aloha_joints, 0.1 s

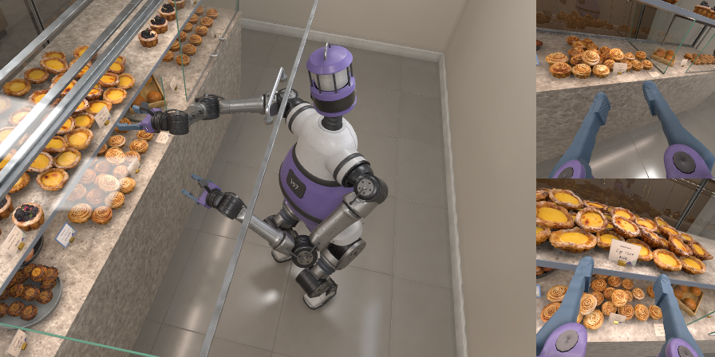R joints 80 33 -53 88 -4 -106 -119, 655 -391 388, 60 -77 -23, -79 -62 1, 88. L joints 45 0 -41 90 -119 51 4, 545 -151 196, 30 -92 -24, -81 -38 45, 50. Torso joints 190. Camera 877 792 1426, -38 -52 -77, -85 53 6
[0.787, 0.008, -0.709, 1.567, -2.075, 0.885, 0.068, 0.50, 1.401, 0.580, -0.930, 1.532, -0.077, -1.852, -2.072, 0.88, 0.190]

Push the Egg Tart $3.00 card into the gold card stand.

done
